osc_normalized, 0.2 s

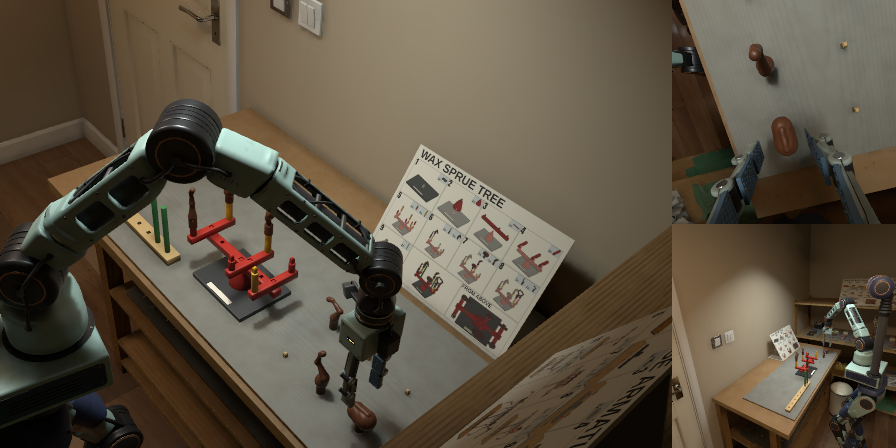R 475 -319 128, 0 0 -100, 99 17 0, 55. Base. Camera -68 -945 1164, 45 63 -63, 85 -53 8

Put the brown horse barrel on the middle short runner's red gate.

[-0.006, -0.038, -0.071, 0.000, 0.000, 0.000, 0.20, 0.000, 0.000, 0.000]
